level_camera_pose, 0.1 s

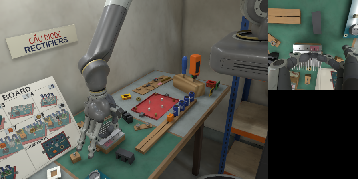R -143 505 641, 1 100 2, -64 3 -76, 22, tips 0 -25 158, 30 102 173, 0 21 160, -30 108 170. Base. Camera 570, -3 44 90, 100 7 0
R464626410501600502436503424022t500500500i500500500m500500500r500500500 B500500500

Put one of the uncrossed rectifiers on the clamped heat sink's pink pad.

R465629408501600502436503423007t500502498i500498501m500495498r500503498
